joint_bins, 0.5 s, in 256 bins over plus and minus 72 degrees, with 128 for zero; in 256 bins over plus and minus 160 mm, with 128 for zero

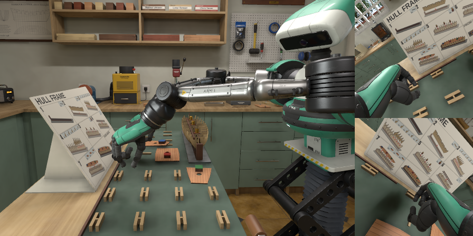R joints 100 28 -99 79 61 -63 63, 656 -96 65, 1 -1 -100, 100 -6 1, 5, tips 18 33 106, 18 62 108, 6 43 74, -10 40 66, -22 39 60. L joints 105 41 -103 81 73 -48 50, 672 163 90, 6 -13 -99, -100 4 -6, 4, tips 15 -33 124, 16 -60 125, 6 -43 74, -10 -40 66, -22 -39 60. Torso joints 245. Base. Camera 597 786 335, -9 -98 -19, -100 9 1

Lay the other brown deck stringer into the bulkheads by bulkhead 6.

117 85 133 67 129 138 113 12 128 128 128 128 128 128 128 128 128 128 128 128 128 128 128 115 122 140 87 152 138 83 11 128 128 128 128 128 128 128 128 128 128 128 128 128 128 128 128 128 128 128
